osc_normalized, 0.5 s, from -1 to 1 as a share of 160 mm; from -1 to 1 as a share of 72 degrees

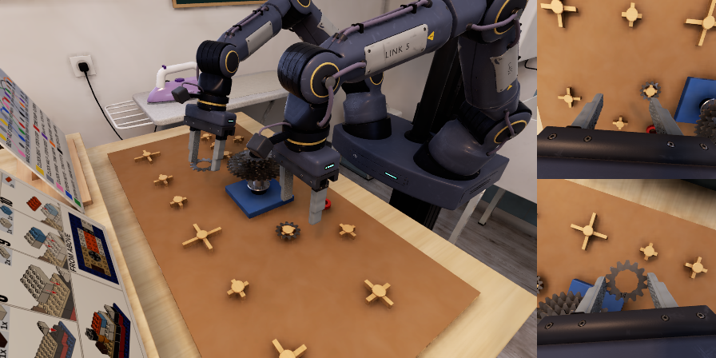R 668 -116 127, 31 12 -94, 40 -92 1, 59. L 605 154 152, 0 0 -100, 0 -100 0, 67. Base. Camera 879 460 482, -46 -68 -56, -83 56 0

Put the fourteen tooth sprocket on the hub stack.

[-0.512, 0.235, 0.304, 0.004, -0.032, 0.048, 0.10, 0.000, 0.000, 0.000, 0.000, 0.000, 0.000, -0.22, 0.000, 0.000, 0.000]
